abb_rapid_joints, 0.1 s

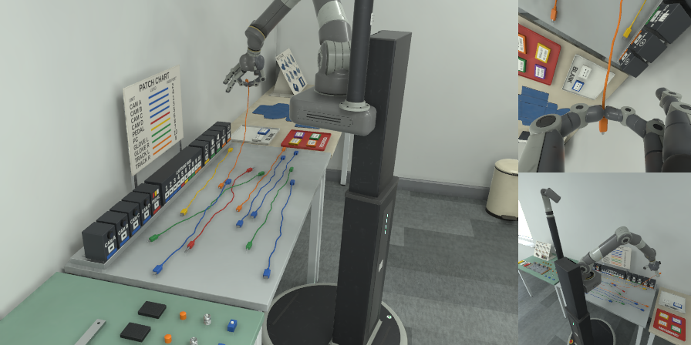R joints 56 45 31 95 -61 33 -44, 640 -391 297, 32 -26 -91, 74 67 7, 0, tips 0 -13 158, 30 95 176, 0 9 160, -30 99 175. Torso joints 948. Base. Camera -506 1521 820, 45 -80 -40, -87 -50 1
MoveAbsJ [55.6,44.8,31.0,95.0,-60.5,32.7,-43.7], vmax, fine, tool0;
g_MoveTo 0.0;
Set_thumb [0.0,-13.3,157.9];
Set_index [30.3,94.9,176.2];
Set_middle [0.0,8.6,160.2];
Set_ring [-30.3,98.8,175.0];
Set_torso [947.6];
Set_base [0.0,0.0,0.0];

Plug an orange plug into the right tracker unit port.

MoveAbsJ [63.7,44.3,36.8,94.7,-57.9,31.3,-56.8], vmax, fine, tool0;
g_MoveTo 0.1;
Set_thumb [0.0,-8.9,155.6];
Set_index [30.3,95.2,176.0];
Set_middle [0.0,0.8,155.8];
Set_ring [-30.3,98.2,175.3];
Set_base [0.2,0.0,0.0];
